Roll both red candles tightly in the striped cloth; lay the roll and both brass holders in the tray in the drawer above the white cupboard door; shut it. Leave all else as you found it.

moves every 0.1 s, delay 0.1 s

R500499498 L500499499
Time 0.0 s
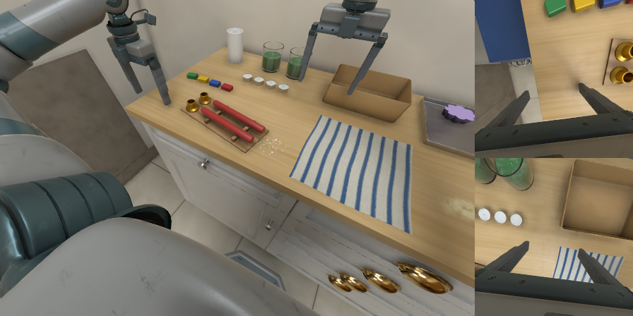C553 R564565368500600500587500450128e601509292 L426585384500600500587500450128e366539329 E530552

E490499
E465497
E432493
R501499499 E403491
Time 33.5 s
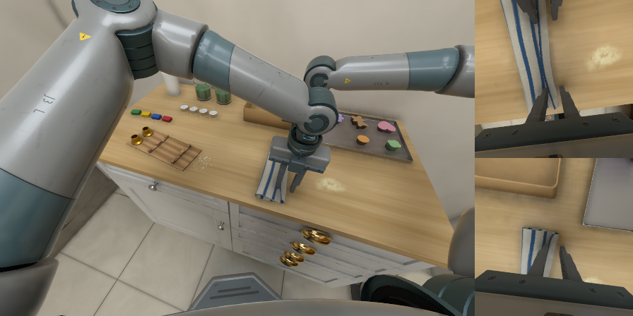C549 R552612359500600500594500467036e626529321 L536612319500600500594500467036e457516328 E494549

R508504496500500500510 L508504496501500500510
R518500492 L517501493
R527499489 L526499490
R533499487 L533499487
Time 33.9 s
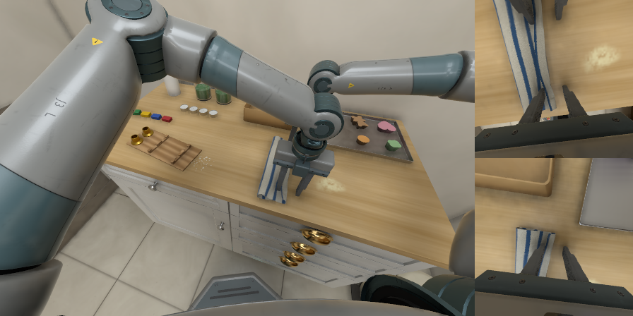C549 R557614357500600500594500467046e631531317 L542613317500600500595500467046e463517327 E494549

R533497488 L534497487
R527487489 L527488489e525498492
R517474492500500500511 L517475492500500499503e514489492
R504458497e504482491 L502460497e498481494
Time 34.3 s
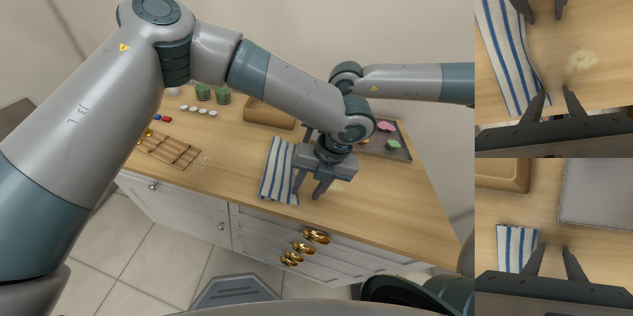C549 R566610353499600500594500467046e638531309 L551610313499600500594501467049e471516325 E494549

R493448501500500499522e495475499 L489451503e483475496
R487441503500500499500e489471503 L473451509
R486442503 L461458512500500500503
R490459502 L452470515
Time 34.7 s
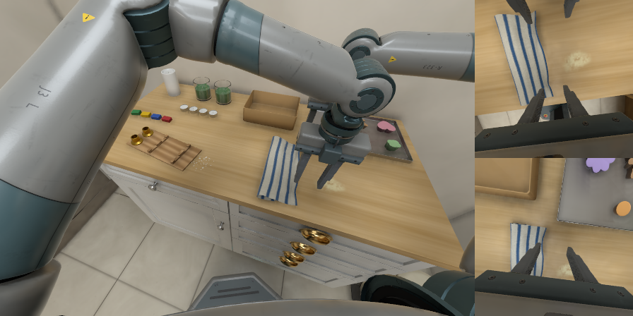C549 R564592354500600500594500467068e636522309 L545594316500600501594500467052e462507324 E494549

L446481517
L444488518
R500499499 L442492519499501500504e443498503
L441493519499503501500
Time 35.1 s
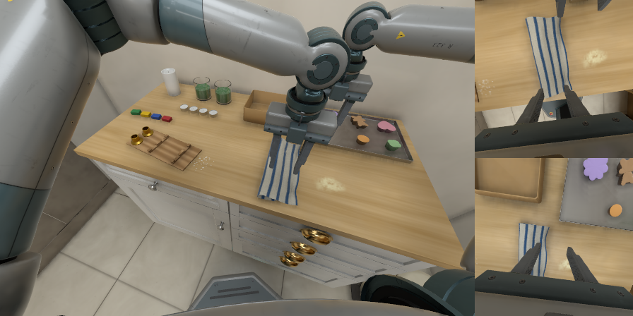C549 R563587355500600500594500467068e635520309 L526589322501600500594500467056e443504325 E494549

L441493519500506501500
L442494519500510501500
L442495520500513500505
L443497522500515500500
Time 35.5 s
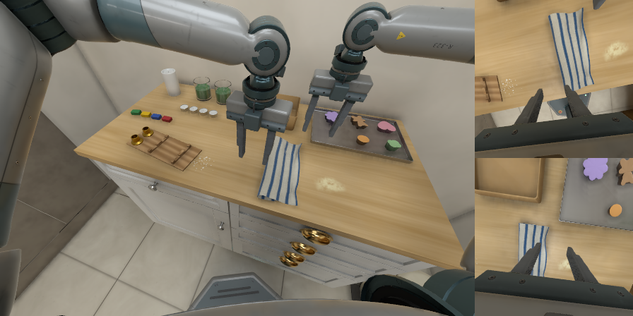C549 R563587354500600500594500467068e635520309 L506587330500600500590500457061e422506325 E494549

L443498523500515501500e447512492
L443499524500516501500e451512490
L443498524500516501504
L443499524500516500500
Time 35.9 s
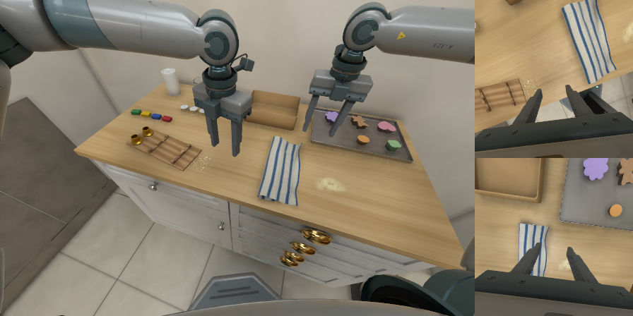C549 R564587354500600500594500467068e635520309 L487586338500600500581500441065e404510321 E494549

L447499522500515500500
L462500515
L481499507501505501500
L495499501
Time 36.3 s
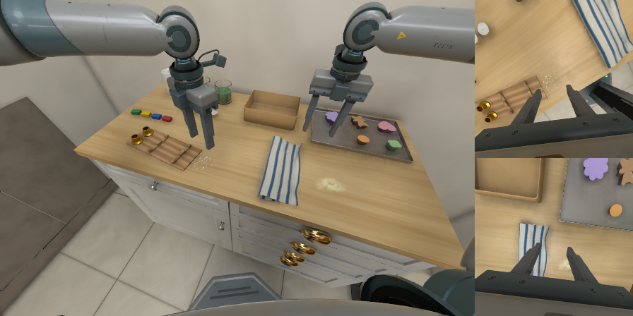C549 R564586354500600500594500467068e636520309 L473586345501600500572499431065e392515317 E494549

L500499499
hold
hold
B498499506
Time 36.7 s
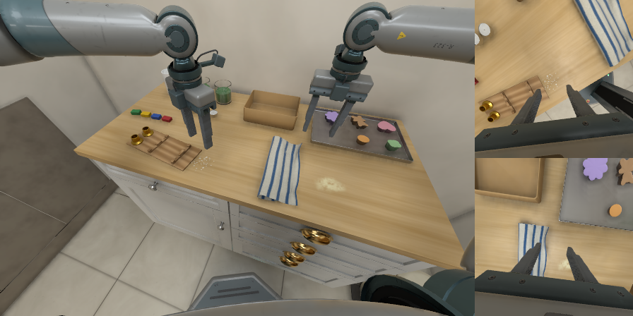C549 R564587354500600500594500467068e635520309 L473586345500600500572500430065e392514317 E494549

B495499516
B492497528
B489496538
B486495548
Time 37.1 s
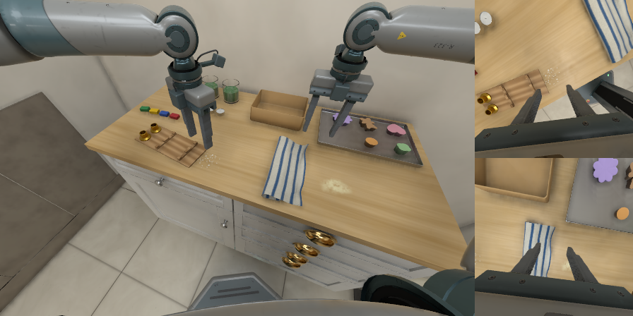C549 R564587354500600500594500467068e635520308 L473586345500600500572500430065e392514317 E494549

B484494558
B482493566
B480492572
B478492576
